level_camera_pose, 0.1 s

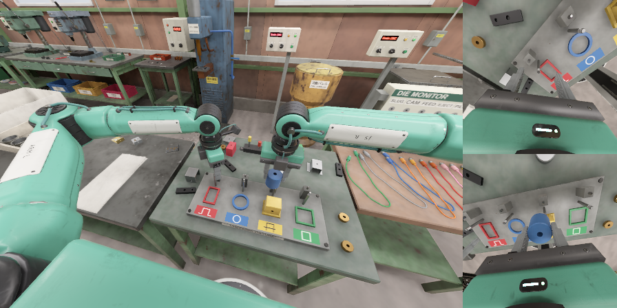R 141 401 318, 0 100 0, 97 0 -25, 46. L -61 434 375, 1 100 -1, 34 -1 -94, 66. Base. Camera 559, 0 69 73, 100 0 0
R535600329500600500597500475046 L485608344501600499534499406066 B500500500

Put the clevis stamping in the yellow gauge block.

R522600327499600500597501475036 L476609348500600499519499402066
